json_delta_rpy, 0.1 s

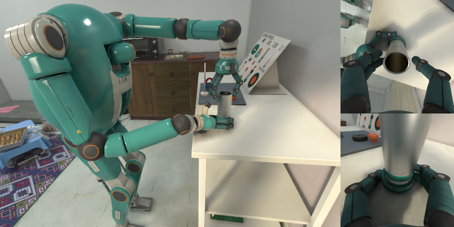R 545 11 796, 69 67 -29, 72 -69 11, 62, tips 0 -39 145, 12 37 146, -12 43 147. L 547 11 911, 1 -1 -100, 92 39 0, 64, tips 0 41 145, 12 -40 146, -12 -40 147. Base. Camera 459 -687 1205, -18 86 -47, 98 16 -7

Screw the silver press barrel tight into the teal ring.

{"right": {"grip": 0.38}, "left": {"position": {"x": -0.4, "y": 0.0, "z": 0.2}, "rotation": {"roll": -0.1, "pitch": 0.1, "yaw": 12.1}}}
